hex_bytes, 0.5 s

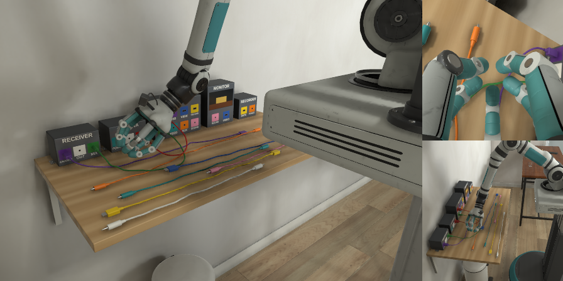R -214 332 764, -67 66 -34, -26 23 94, 26, tips 0 -21 146, 19 -7 146, 13 17 146, -12 17 147, -20 -6 146. Base. Camera 1336, 0 38 93, 100 -1 0

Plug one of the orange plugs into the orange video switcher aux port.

7A3744A0A9AB78B695D65800800800800800800800800800800800800800800800800800800
